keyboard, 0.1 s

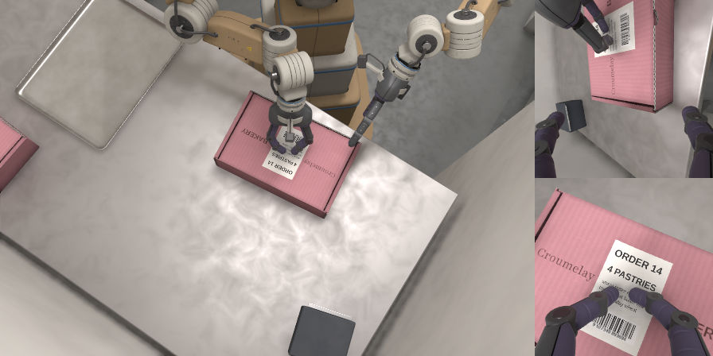R 40 1264 346, -1 91 -42, -100 3 8, 10, tips 0 -13 146, 0 13 147. L 196 1197 380, -43 74 -53, 34 67 66, 126, tips 0 73 147, 0 -74 147. Base. Camera 1360, -1 98 22, 100 1 0

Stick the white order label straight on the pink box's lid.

R> f1 L> thumb 0 -1 0
